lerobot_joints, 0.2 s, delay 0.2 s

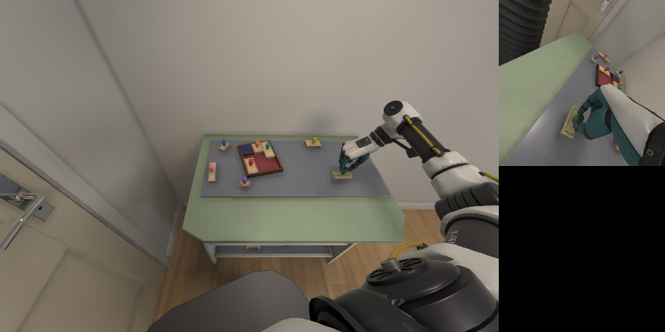R joints 14 71 74 106 -92 -85, 370 -552 94, 0 0 -100, 32 95 0, 6, tips 15 31 125, 16 59 126, 7 44 64, -10 41 58, -22 41 52. Torso joints 306. Base. Camera 97 -37 622, 60 -26 -76, -38 -93 2
{"j1.pos": 14.3, "j2.pos": 71.1, "j3.pos": 73.6, "j4.pos": 105.8, "j5.pos": -91.9, "j6.pos": -84.5, "grip.pos": 6, "thumb_x.pos": 15.2, "thumb_y.pos": 31.0, "thumb_z.pos": 124.7, "index_x.pos": 15.6, "index_y.pos": 59.1, "index_z.pos": 125.7, "middle_x.pos": 6.8, "middle_y.pos": 44.3, "middle_z.pos": 63.9, "ring_x.pos": -9.8, "ring_y.pos": 40.8, "ring_z.pos": 57.7, "little_x.pos": -21.6, "little_y.pos": 40.5, "little_z.pos": 52.2, "t1.pos": 305.7, "forward.pos": 0.0, "left.pos": 0.0, "turn_left.pos": 0.0}

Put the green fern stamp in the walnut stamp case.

{"j1.pos": 30.9, "j2.pos": 51.6, "j3.pos": 79.0, "j4.pos": 85.5, "j5.pos": -101.9, "j6.pos": -73.1, "grip.pos": 0, "thumb_x.pos": 16.1, "thumb_y.pos": 40.2, "thumb_z.pos": 122.5, "index_x.pos": 16.8, "index_y.pos": 50.9, "index_z.pos": 123.0, "middle_x.pos": 6.8, "middle_y.pos": 45.1, "middle_z.pos": 63.2, "ring_x.pos": -10.7, "ring_y.pos": 42.3, "ring_z.pos": 56.3, "little_x.pos": -21.3, "little_y.pos": 40.9, "little_z.pos": 51.5, "t1.pos": 305.7, "forward.pos": -0.1, "left.pos": -0.2, "turn_left.pos": 0.0}
